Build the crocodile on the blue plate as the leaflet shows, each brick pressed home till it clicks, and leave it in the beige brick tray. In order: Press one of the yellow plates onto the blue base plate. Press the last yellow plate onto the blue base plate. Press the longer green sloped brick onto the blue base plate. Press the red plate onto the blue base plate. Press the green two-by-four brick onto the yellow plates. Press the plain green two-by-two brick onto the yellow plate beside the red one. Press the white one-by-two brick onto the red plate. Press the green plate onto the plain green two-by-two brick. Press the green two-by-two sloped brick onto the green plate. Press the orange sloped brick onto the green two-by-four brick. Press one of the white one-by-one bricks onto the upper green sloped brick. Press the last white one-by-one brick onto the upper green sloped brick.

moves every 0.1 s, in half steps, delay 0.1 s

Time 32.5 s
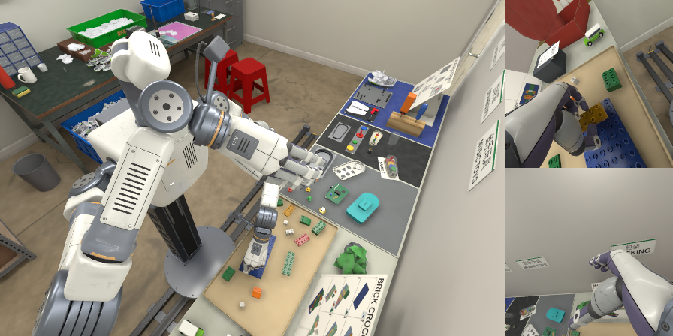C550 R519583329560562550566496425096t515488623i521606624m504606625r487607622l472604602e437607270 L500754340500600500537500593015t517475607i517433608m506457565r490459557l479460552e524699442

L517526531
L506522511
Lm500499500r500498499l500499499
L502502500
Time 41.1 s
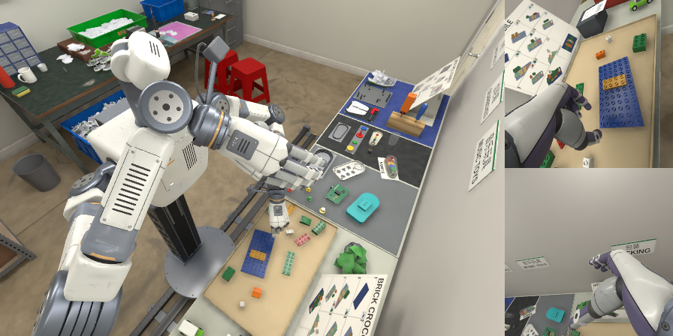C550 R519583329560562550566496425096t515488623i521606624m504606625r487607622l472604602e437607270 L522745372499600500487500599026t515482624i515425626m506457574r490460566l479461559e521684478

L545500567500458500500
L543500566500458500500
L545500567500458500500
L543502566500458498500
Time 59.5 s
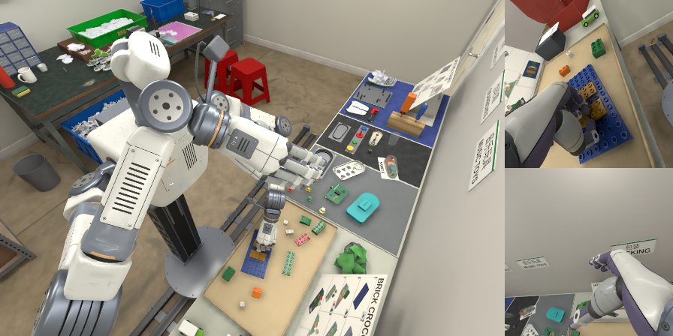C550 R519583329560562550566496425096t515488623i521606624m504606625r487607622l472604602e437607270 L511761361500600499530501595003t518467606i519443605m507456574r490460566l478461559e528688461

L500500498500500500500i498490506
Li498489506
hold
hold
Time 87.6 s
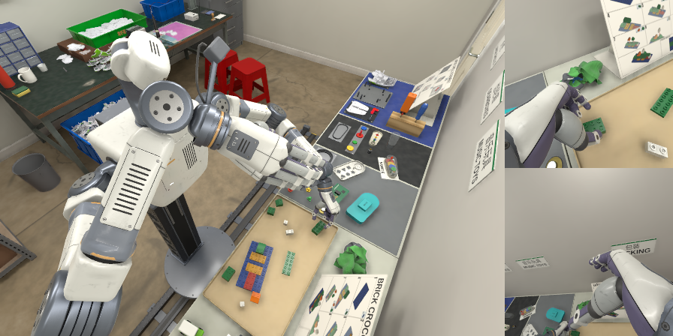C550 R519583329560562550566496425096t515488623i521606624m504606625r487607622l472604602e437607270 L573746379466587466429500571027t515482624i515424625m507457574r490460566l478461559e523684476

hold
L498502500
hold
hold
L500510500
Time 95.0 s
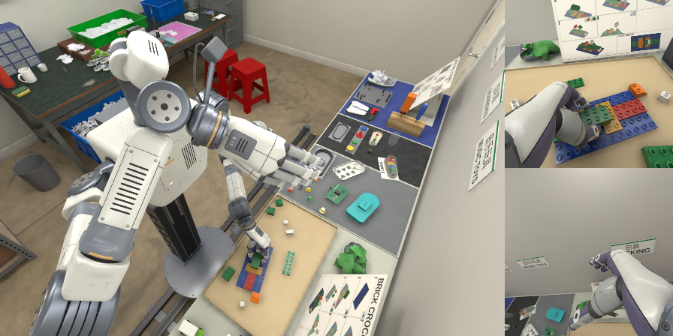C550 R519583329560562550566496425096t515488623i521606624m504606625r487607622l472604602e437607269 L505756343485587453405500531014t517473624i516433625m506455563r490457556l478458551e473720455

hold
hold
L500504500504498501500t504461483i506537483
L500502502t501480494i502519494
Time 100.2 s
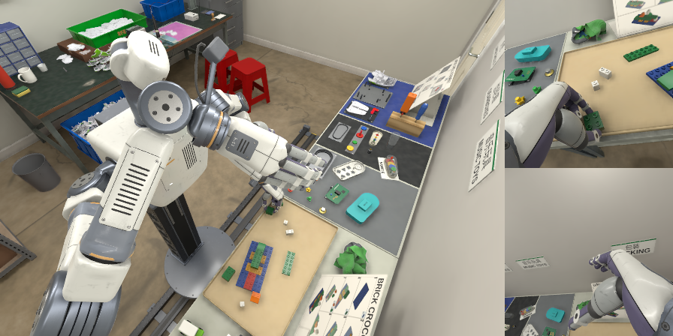C550 R519583329560562550566496425096t515488623i521606624m504606625r487607622l472604602e437607270 L522757401487593465406499533018t515480624i516439625m506456571r490460563l479460557e481686501

L502492500m500500497l500500498
L502474500m500500497r500500497l500500498e511486508
L498452487t502482496i502514495m500500497l500500498e517486505
L492436466t501488498i501509497m500500497r500499497l500499498e519500495
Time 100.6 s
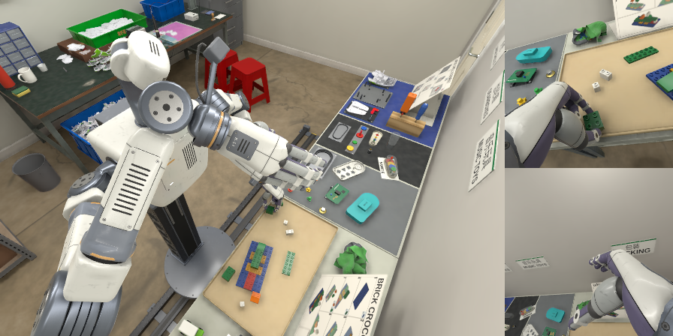C550 R519583329560562550566496425096t515488623i521606624m504606625r487607622l472604602e437607270 L522755401487593466406500533017t515479624i516438625m506456568r490460560l479460554e482685502

L481438436t501490499i500507498m500500497r500499497l500499498e513536470
L473452406i501507498m500500497l500499498e503578438
L467474387i501508498m500499498r500499498l500499498e493606410
L466488379500500500500i501509497m500499498e487612388
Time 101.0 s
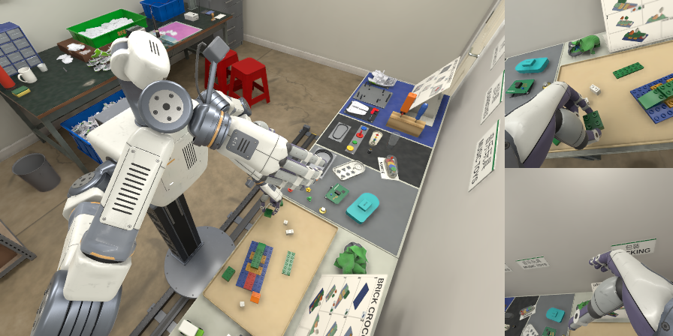C550 R519583329560562550566496425096t515488623i521606624m504606625r487607622l472604602e437607270 L518745388488593466406500533018t515479625i515437625m507456564r490459557l478459552e484690497

L464498378t501491498i501509498r500499499e484602380
L464500378r500498499e481590373
L462500376e482576369
L464498376e482562367
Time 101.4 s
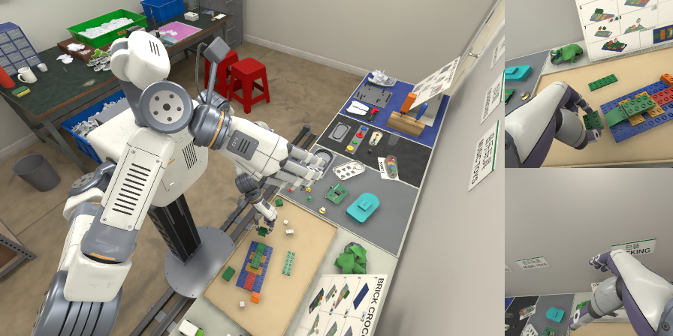C550 R519583329560562550566496425096t515488623i521606624m504606625r487607622l472604602e437607270 L511744366488593466406500533018t515479624i515437626m507455563r490457556l478458551e481710475

L464500376e482550367
L466502379e483538371
L467508385e497524386
L470520400500500500500e516510405
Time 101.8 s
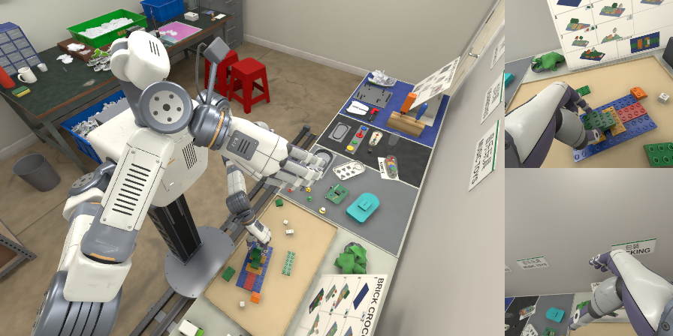C550 R519583329560562550566496425096t515488623i521606624m504606625r487607622l472604602e437607270 L504744342488593466406500533018t515479624i515437626m507455563r490457556l478458551e477720451

L480532430t501490499i502510497e516504440
L490542464t501488498i502512496e506502475
L497536491t501490498i502510497
L500522502t501491498i501509497
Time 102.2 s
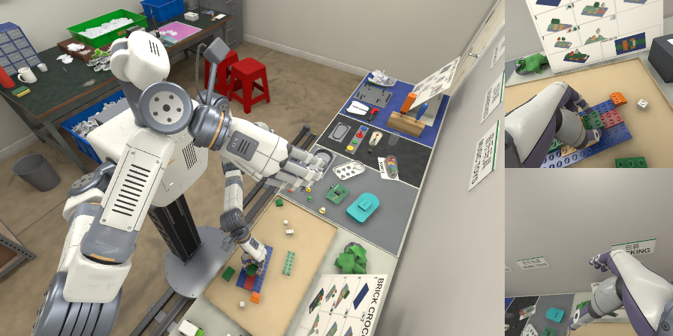C550 R519583328560562550566496425096t515488623i521606624m504606625r487607622l472604602e437607270 L500750330488593466406499533018t515479624i515437625m507455563r490457556l478458551e479722437

hold
hold
Li501508498
hold
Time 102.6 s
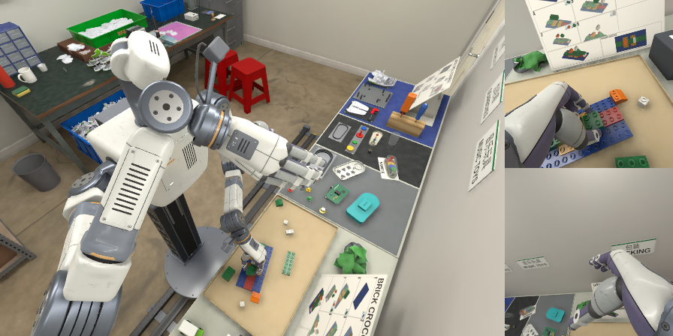C550 R519583329560562550566496425096t515488623i521606624m504606625r487607622l472604602e437607270 L500752331488593466406499533018t515479624i515437625m507455563r490457556l478458551e478722438

hold
L506500501
L510502500502498498500
L510502500
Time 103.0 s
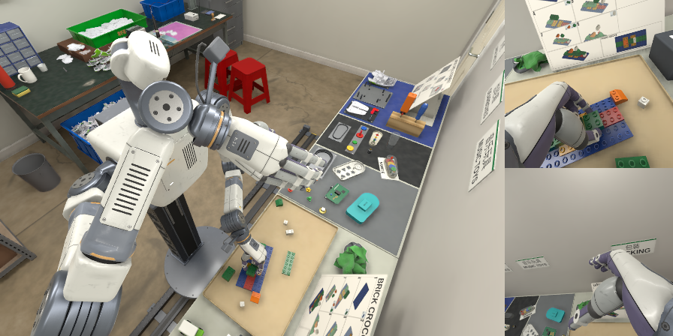C550 R519583329560562550566496425096t515488623i521606624m504606625r487607622l472604602e437607270 L501752331488593466406500533018t515479624i515437625m507455563r490457556l478458551e478722438

hold
L502500500
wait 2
L500502502t500496500i501505499
L499504504498498498500t500501500i500501500
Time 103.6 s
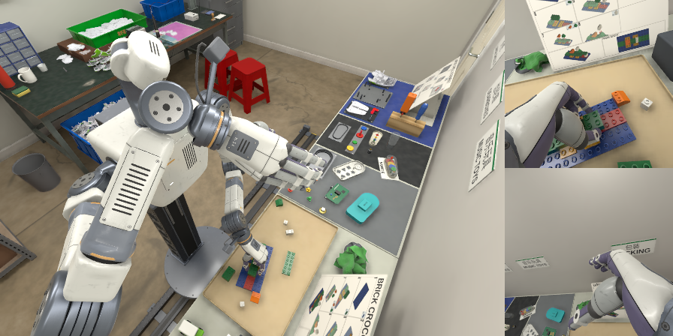C550 R519583329560562550566496425096t515488623i521606624m504606625r487607622l472604602e437607270 L502752330489594467405500532018t515479624i515437625m507455563r490457556l478458551e479722437

L499506504t500499500i500501500
L500506502t500499500i500501500
L500506500i500501500
L500506500
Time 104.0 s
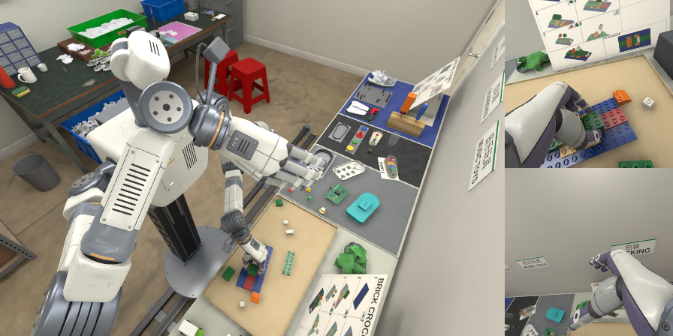C550 R519583329560562550566496425096t515488623i521606624m504606625r487607622l472604602e437607270 L502753331490593466405501531020t515480624i515436626m507455563r490457556l478458551e478722438

L500506500t500492499i501507498m500501511r500503510l501503508
L500506500t501486498i502513496m500501508r500503507l501502506
L500508500t501481496i503518494m500500503r500501503l501501502
L500512502t501480496i503519494m500500497r500500497
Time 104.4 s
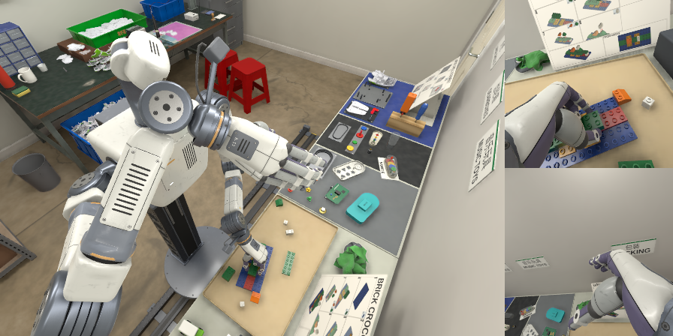C550 R519583329560562550566496425096t515488623i521606624m504606625r487607622l472604602e437607270 L502754331490593466405501531018t515479624i515437625m507457570r490459562l479461556e478722438

L500516502502500500500t502477494i504522492
L499520504t502474492i505524490m500500497r500500497l500499498
L499522504504500501500t502470491i505527488m500500497l500499498
L500522502t501468489i501531485m500500497r499499498l500499498
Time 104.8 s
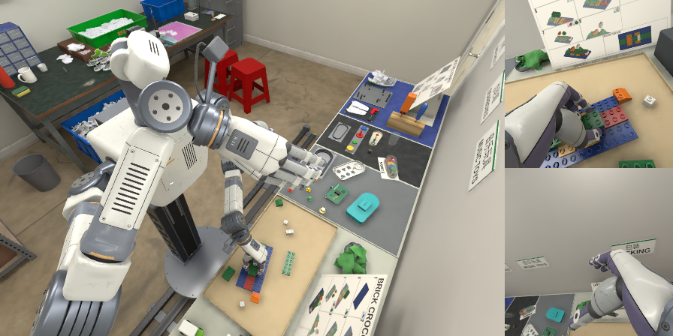C550 R519583329560562550566496425096t515488623i521606624m504606625r487607622l472604602e437607270 L502755331490593466405501531016t517478624i520438626m507456567r491459559l479460554e478722438

L498522500504502501500t500464487i496533483m500499498r499499498l500499498
L501528504506500501500m500499498
L501532508i505533483r500499499
L500536510506500501500r500499499
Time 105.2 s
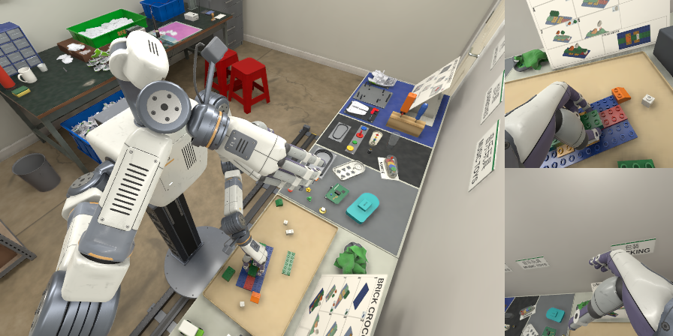C550 R518583329561562550566496425096t515488623i521606624m504606625r487607622l472604602e437607269 L502755331489593466405501532016t516478624i516438625m507455563r490458557l478459551e478722438

L502500500502500500500
L502498500
hold
hold
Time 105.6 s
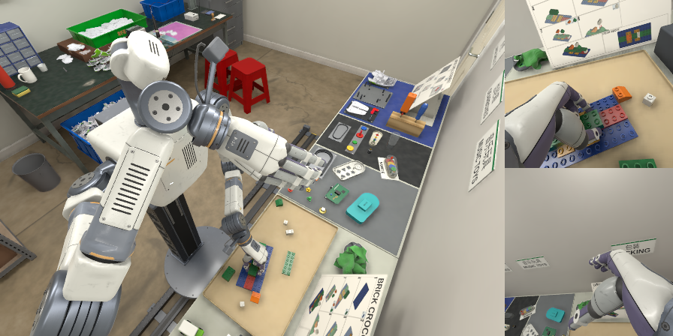C550 R519583329560562550566496425096t515488623i521606624m504606625r487607622l472604602e437607270 L502756331489594467405500532016t516478624i516438625m507455563r490458556l478458551e477722438

hold
hold
L500498502504500501500t502473492i504526489
Lt500490498i501509497
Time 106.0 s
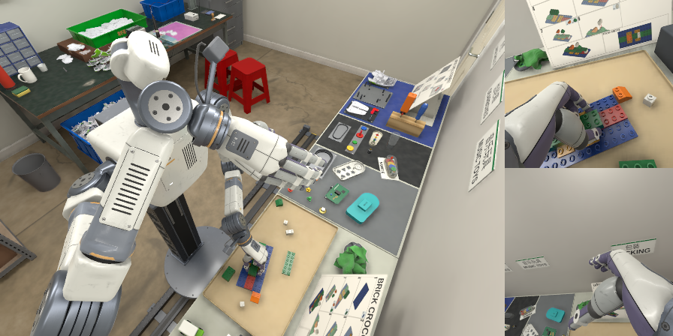C550 R519583329560562550566496425096t515488623i521606624m504606625r487607622l472604602e437607270 L502756331489594467405500532016t516478624i516438625m507455563r490458556l478458551e477722438

Lt500501500i499499500
Lt500503500i499497500
Lt501505500i500496500
Lt501511500i500485500m500501505r500500503l500501501
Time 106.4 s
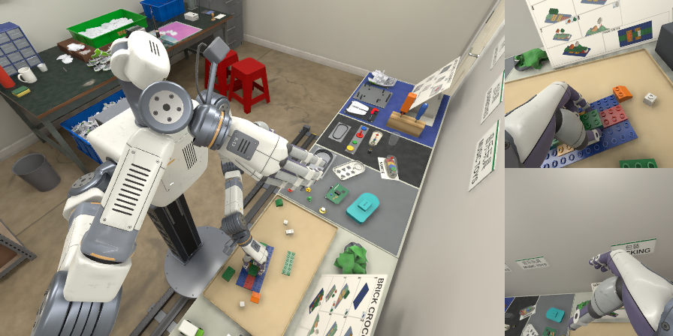C550 R519583329560562550566496425096t515488623i521606624m504606625r487607622l472604602e437607270 L502756331489594469405499532020t515480624i516435626m507455563r490458556l478458551e477722437

Lt499507500m500502507r500501504l501502505
L500496500t499502500i499490500m500502508r500502507l500501504
L500482500i499498500m499500506r500501504l500501503
L502464500t499491500i499507500m499499505r500501506l500501505
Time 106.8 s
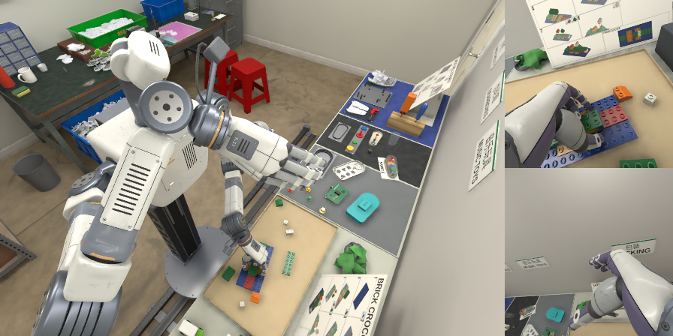C550 R519583329560562550566496425096t515488623i521606624m504606625r487607622l472604602e437607270 L502755331489594469405499532034t515488624i516421626m507457569r490459560l479460555e477722437

L510446510502508500500t500494500i500504500l501501504
L521440522504518499500t501483498i502514498m500499500r500500501l501500502
L534454536509528495500t500496500i500507500m500500501r500500501l501500501e567482536
L543472546511536496500t500497500
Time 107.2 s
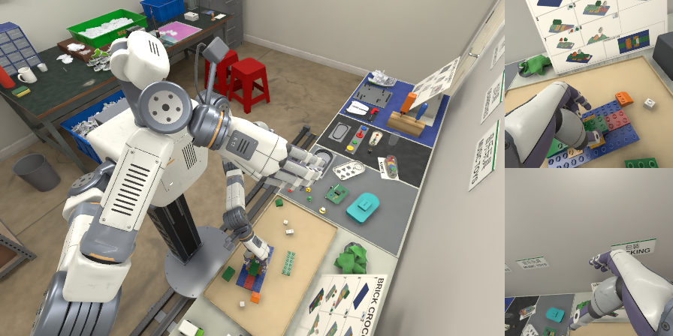C550 R519583328560562550566496425096t515488623i521606624m504606625r487607622l472604602e437607270 L503747333488595470407499536022t515479624i516427625m506456574r490460566l479461559e481721438

L548488551511538494500i499500500l500500501
L548494553511540494500t501486497i502514496m500500498r500500498l500500499
L546498552509540493500t500498501i500501500m500499500r500501500l500500501
L546500550509540493500t500493499i500507499m500500499r500500499l500500499
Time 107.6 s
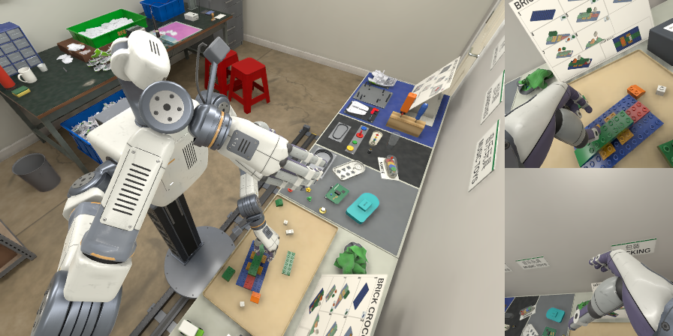C550 R519583329560562550566496425096t515488623i521606624m504606625r487607622l472604602e437607269 L512743342486597480418500557013t515473624i516435625m506457574r490460566l479461559e495716448

L546500550509540493500t499506502i498492502m500500501r500500501l500500501
L546500550510538491500i499495501m500500501
L546500552508538491500
L544500552506538491500t500502500
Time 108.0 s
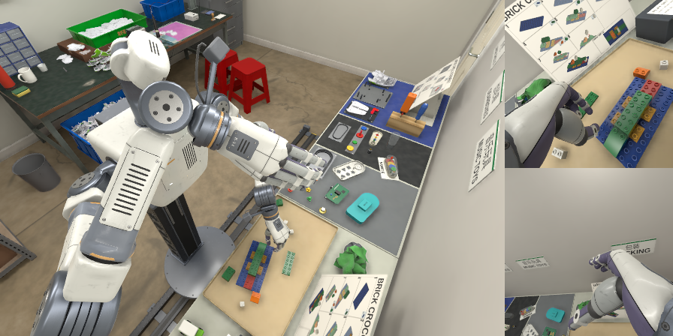C550 R519583329560562550566496425096t515488623i521606624m504606625r487607622l472604602e437607269 L521743352487599490436499576012t515472624i515435625m506457574r490460566l478461560e507707459

L546500552506540489500
L546500552506540489500
L546502552506540489500
L544502552506540489500
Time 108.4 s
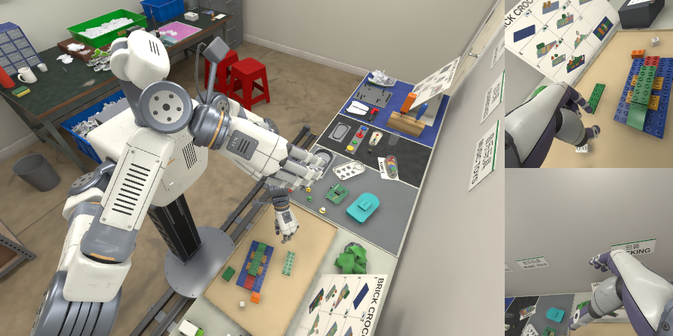C550 R519583329560562550566496425096t515488623i521606624m504606625r487607622l472604602e437607269 L530743362492600496457500590015t515474625i515433626m506456574r490460566l478461560e516696468

L540504549504536490500
L537510545504532490500
L529518533501524492500
L519522521501518494500
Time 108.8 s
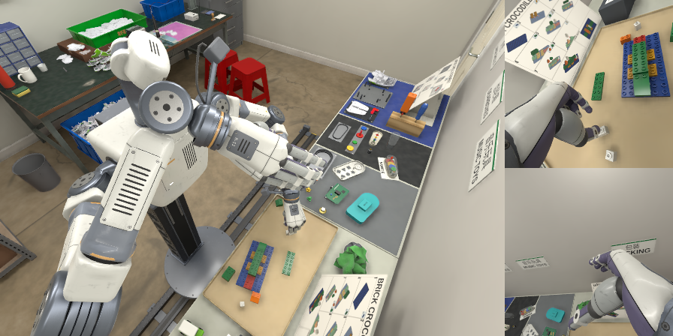C550 R519583329560562550566496425096t515488623i521606624m504606625r487607622l472604602e437607269 L538744372499600501480499598015t515474624i515433626m506456574r490460566l478461560e521685476

L508518512
hold
hold
hold
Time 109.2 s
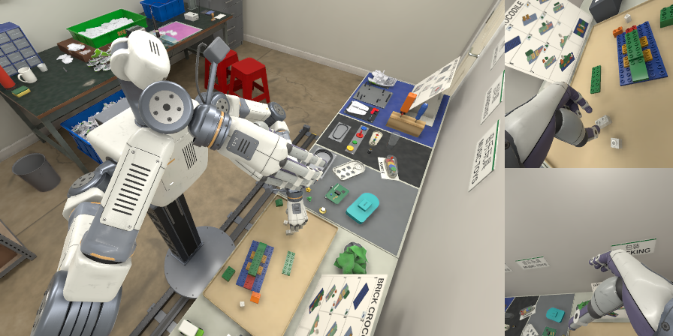C550 R519583329560562550566496425096t515488623i521606624m504606625r487607622l472604602e437607269 L541747374501600501488499599015t515474624i515433626m506456574r490460566l478461560e522683477

L500508500500500502500
L500518500
L500530500
L500534498498502502500
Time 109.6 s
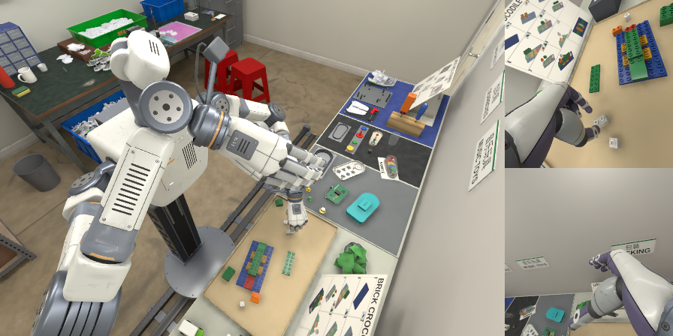C550 R519583329560562550566496425096t515488623i521606624m504606625r487607622l472604602e437607269 L541749374501600501488499599015t515474624i515433626m506456574r490460566l478461560e522684477

L500536498
L500534500t500494500i500506500
L500528500
L500522500t500494500i500506500
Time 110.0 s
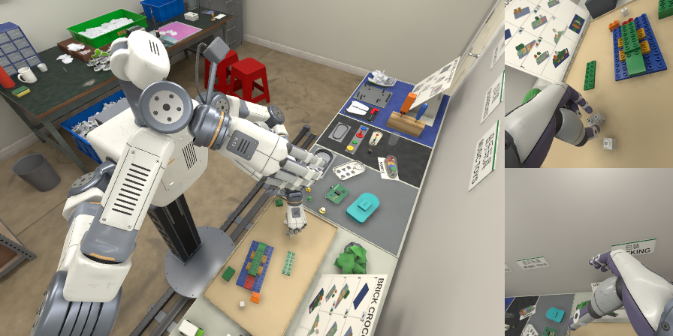C550 R519583329560562550566496425096t515488623i521606624m504606625r487607622l472604602e437607269 L541756374500600500488500599011t515471625i515435626m506456574r490460566l478461560e521686475

L500512500t500495500i501507500
Lt500495500i501506500
Lt500498500i500502499
Lt500495498i501508497m500500499r500500499l501500499
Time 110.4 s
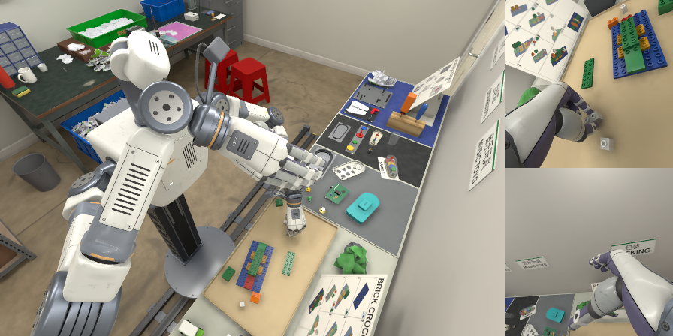C550 R519583329560562550566496425096t515488623i521606624m504606625r487607622l472604602e437607269 L541757374500600500488500599004t515467625i516439627m506456574r490460566l478461560e520687475

Lt501489496i502514495m500500497r500500497l501500497
Lt502484494i503518493
Li503516494m500500497r500500497l501500497
L500490500i503516494m500500497r500500497l501500497
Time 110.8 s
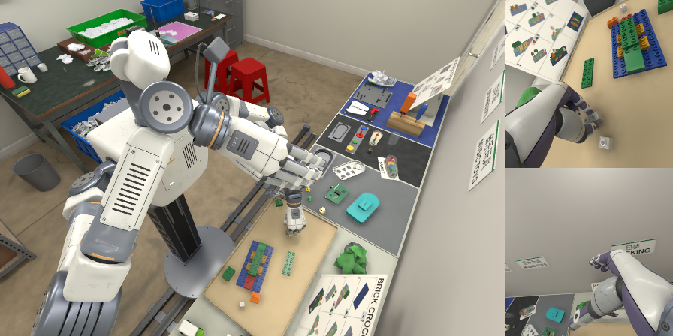C550 R519583329560562550566496425096t515488623i521606624m504606625r487607622l472604602e437607269 L541758374500600500488500599003t515467624i516441625m506456572r490460563l479461557e520687475

L500474500m500500497
L492456488500502500500m500500497r500500497l500500498
L478444472500506500500m500500497r500500497l500500498
L460448447500512500500
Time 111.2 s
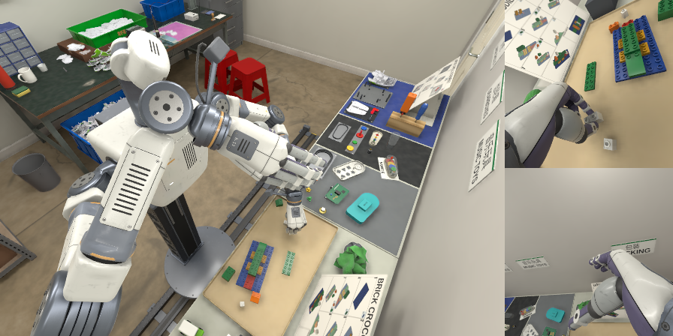C550 R519583329560562550566496425096t515488623i521606624m504606625r487607622l472604602e437607269 L540753373500600500489500599003t515466624i516441625m506456568r490460560l479461554e521686476

L444460425500516500500m500500497r500499498l500499498
L432480409500520500500
L427490404500522500500m500500497r500499498
L427498404500522500500e509540410
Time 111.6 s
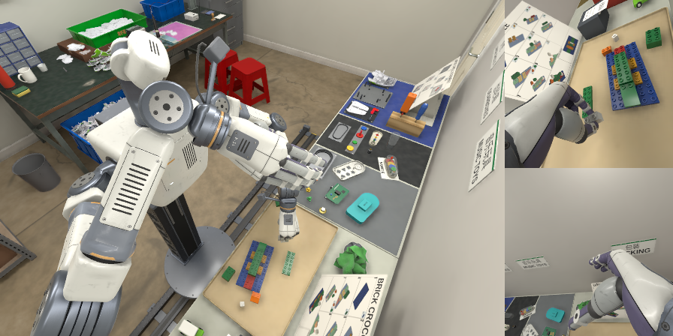C550 R519583329560562550566496425096t515488623i521606624m504606625r487607622l472604602e437607269 L529746360500600500500500600003t515466624i516441625m506456565r490459558l479460552e523690467

L427500404500522500500m500499498r499499499l500499499
L427500404500522500500
L427500404500524500500
L427500404500524500500r500498499l500499499
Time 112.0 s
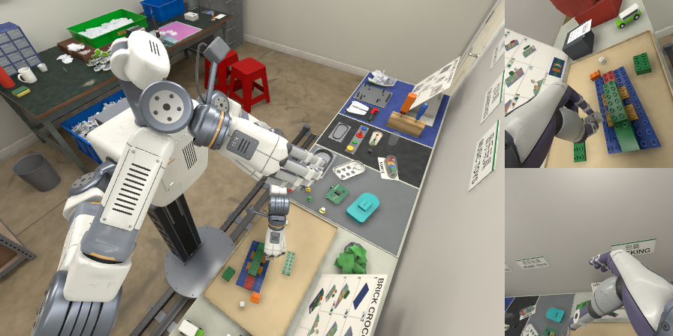C550 R519583329560562550566496425096t515488623i521606624m504606625r487607622l472604602e437607270 L515746342500600500514500599004t515466624i516441625m506455563r490459557l478459551e523697450

L427502404500522500500
L430508409500520500500
L437514418500518500500
L453524441500514500500
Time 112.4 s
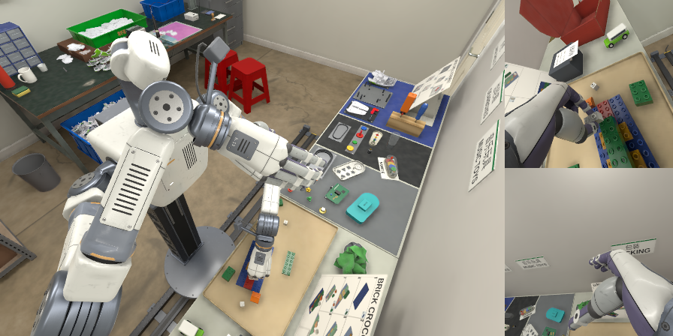C550 R519583329560562550566496425096t515488623i521606624m504606625r487607622l472604602e437607270 L501747325500600501528499596004t515466624i516441625m506455563r490457556l478458551e521702430

L472530465498508502500
L489528484498504500500
L497518495
hold
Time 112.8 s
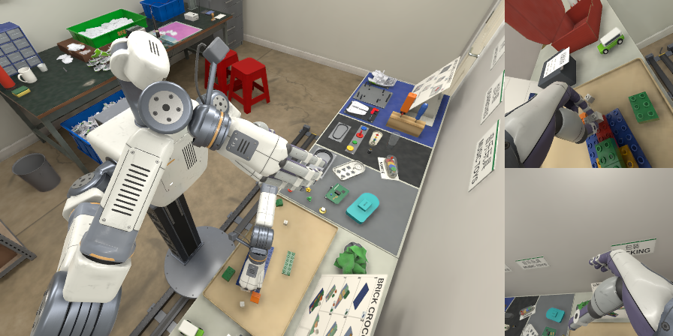C550 R519583329560562550566496425096t515488623i521606624m504606625r487607622l472604602e437607270 L496752318500600500534500594004t515466624i516441625m506455563r490457556l478458551e518704421

Lt503484495
hold
hold
hold
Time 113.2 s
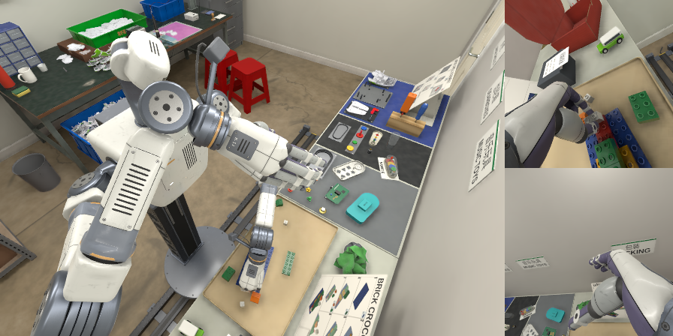C550 R519583329560562550566496425096t515488623i521606624m504606625r487607622l472604602e437607270 L496752318500600500534500594004t516467624i516441625m506455563r490457556l478458551e517704421

hold
L500502500500498500500
L500504500500498498500
L498506500
L498506500
L500508500
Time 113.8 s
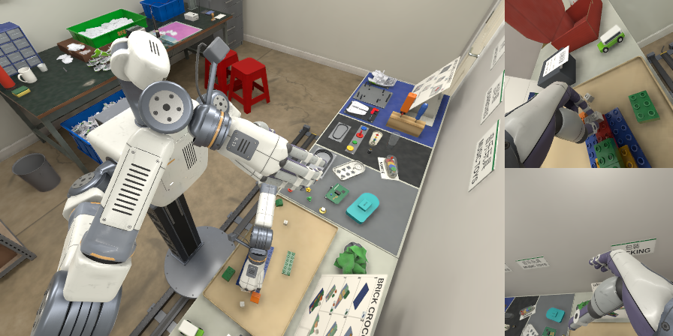C550 R519583329560562550566496425096t515488623i521606624m504606625r487607622l472604602e437607269 L496753318501600500533500594004t516467624i516441625m506455563r490457556l478458551e517704421

L500508500
L500508500
L500506500
L500510502
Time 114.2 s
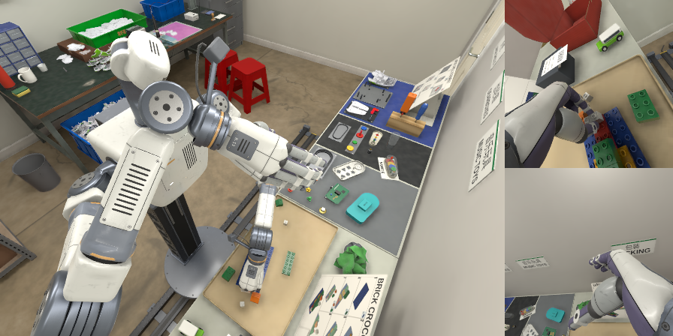C550 R519583329560562550566496425096t515488623i521606624m504606625r487607622l472604602e437607269 L496754318501600500533500594004t516467624i516442625m506455563r490457556l478458551e517704421

L500514502
L499518504502500500500
L501518504
L501520506504500501500
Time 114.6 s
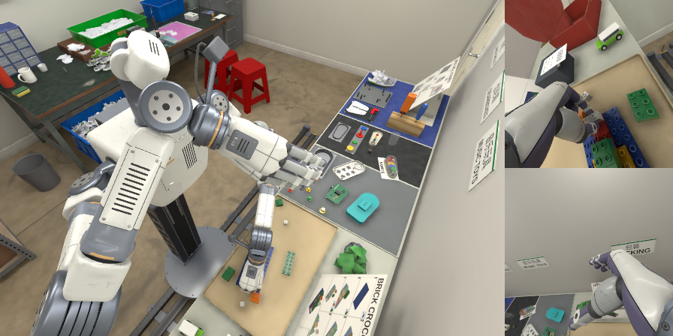C550 R519583329560562550566496425096t515488623i521606624m504606625r487607622l472604602e437607269 L496755318501600500533500594004t516467624i516442625m506455563r490457556l478458551e516705421

L501524506
L501528508
L501532508506500501500
L502500500502500500500t501484495i502516494
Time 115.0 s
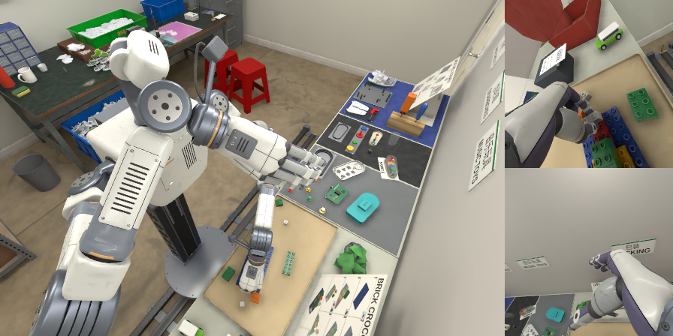C550 R519583329560562550566496425096t515488623i521606624m504606625r487607622l472604602e437607269 L496755318501600500533500594003t515466624i516442625m506455563r490457556l478458551e516705421

L500500498
hold
hold
hold
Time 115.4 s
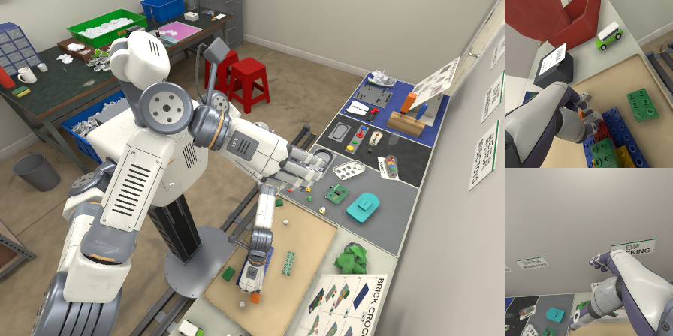C550 R519583328560562550566496425096t515488623i521606624m504606625r487607622l472604602e437607269 L496755318501600501533499594004t515467624i516442625m506455563r490457556l478458551e516705421

hold
L500502500502500500500t501490497i502510497
L500500500t500498500i500502500
Lt500502500i500498500
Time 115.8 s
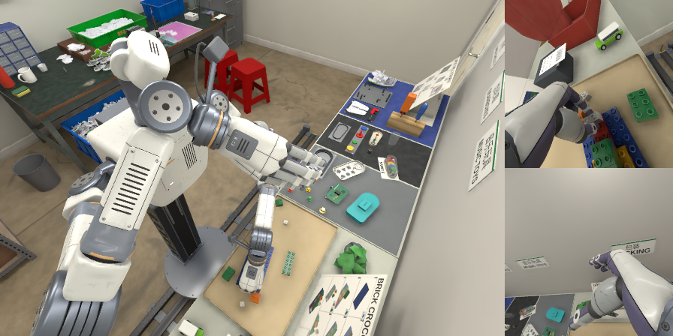C550 R519583329560562550566496425096t515488623i521606624m504606625r487607622l472604602e437607270 L496755318501600501533499594004t515467624i516442625m506455563r490457556l478458551e516705421

L500498500t500504500i499497500
L500488500t500505499i499496499
L500474500t500504500
L500458500t500502500i500497500m500500502r500501502l500501501
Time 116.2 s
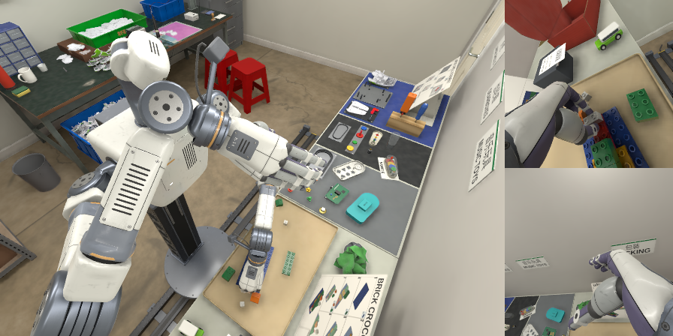C550 R519583329560562550566496425096t515488623i521606624m504606625r487607622l472604602e437607270 L496754318501600502533498594009t515471624i515438625m506455563r490457556l478458551e517704420

L500448500i500498500m500502506r500503503l501502505
L500450500m500501504r500502506l500501504
L500460500t501499500i500499500m500501507r500501504l501502504
L502476500l500501504
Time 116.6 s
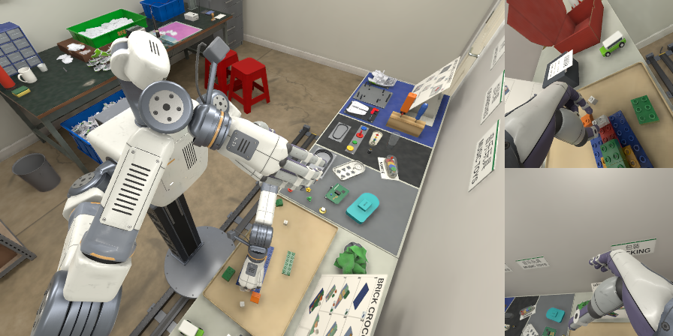C550 R519583329560562550566496425096t515488623i521606624m504606625r487607622l472604602e437607270 L496746318501600501533498594012t515473624i515435625m506456567r490459559l478460554e519703420

Lt500499500m500500505r500500502l501501504
Lr500500502
Lm500500502r500500502
Lm500500502r500500502l500500501
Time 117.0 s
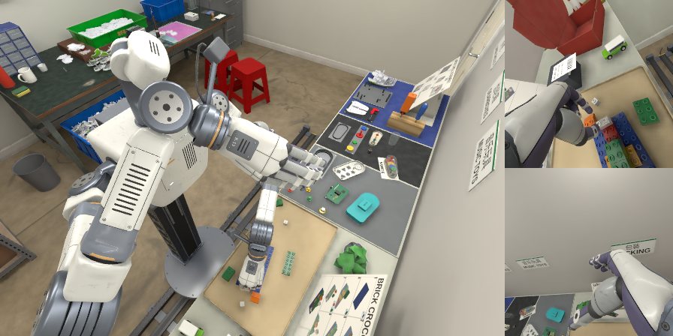C550 R519583329560562550566496425096t515488623i521606624m504606625r487607622l472604602e437607269 L496743318501600502533498594011t515472624i515434625m507457573r490459563l479461559e520702420

Lt500501500i499498500
Lt500510502i499488502
Lt500524502i499474502r500500501
Lt500534500i500466499
Lt500531497i501472496r500500501
